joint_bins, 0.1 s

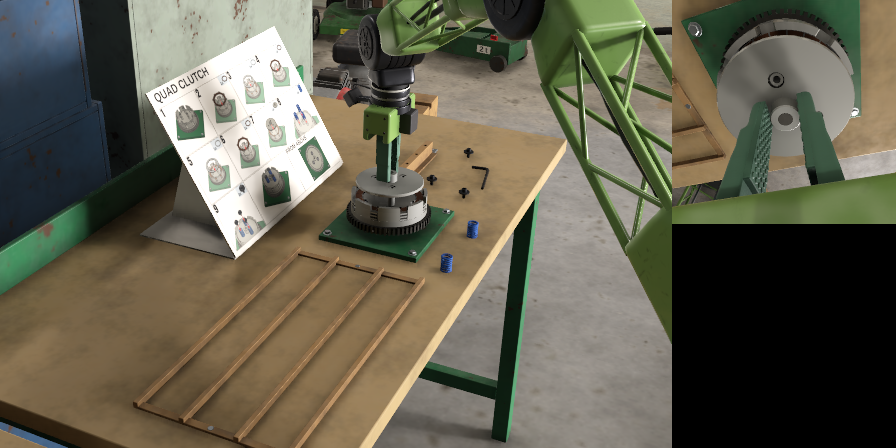R joints 16 52 68 0 60 -43, 1017 -273 95, 0 0 -100, 46 -89 0, 24. Torso joints 578. Base. Camera -67 646 765, 71 -53 -47, -60 -80 1

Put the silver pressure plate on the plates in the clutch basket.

128 128 129 128 127 128 29 128 128 128 128
